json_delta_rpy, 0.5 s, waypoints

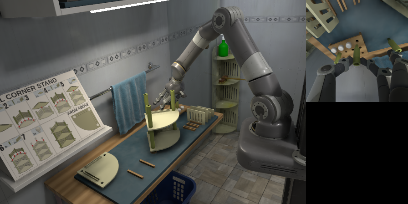R 609 -363 151, 34 -26 -90, 63 78 1, 16, tips 0 -22 175, 30 94 176, 0 17 177, -30 102 174. Base. Camera 100 949 802, 40 -82 -42, -91 -40 -9

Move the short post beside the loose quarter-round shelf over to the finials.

{"arm": {"position": {"x": 0.2, "y": 0.7, "z": -6.9}, "rotation": {"roll": -0.1, "pitch": -0.1, "yaw": 0.1}, "grip": 0.01, "thumb": {"thumb_x": 0.0, "thumb_y": 4.4, "thumb_z": -1.1}, "index": {"index_x": 0.0, "index_y": 0.5, "index_z": -0.1}, "middle": {"middle_x": 0.0, "middle_y": -7.7, "middle_z": -2.4}, "ring": {"ring_x": 0.0, "ring_y": 6.0, "ring_z": -4.3}}, "base": {"forward": 0.1, "left": 0.0, "turn_left": 0.0}}
